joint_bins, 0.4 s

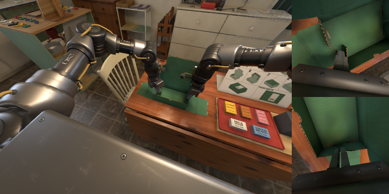R joints 104 9 -122 88 -61 15 80, 555 -109 813, 0 -1 -100, 100 -2 0, 6. L joints 94 21 -108 94 -59 7 128, 536 92 794, -1 -26 -97, -59 -77 22, 0. Torso joints 633. Base. Head 20 55. Camera 115 26 1319, 55 20 -81, 34 -94 0

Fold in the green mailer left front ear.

128 128 128 128 128 128 128 22 128 119 130 144 128 118 150 0 127 128 128 128 128 128
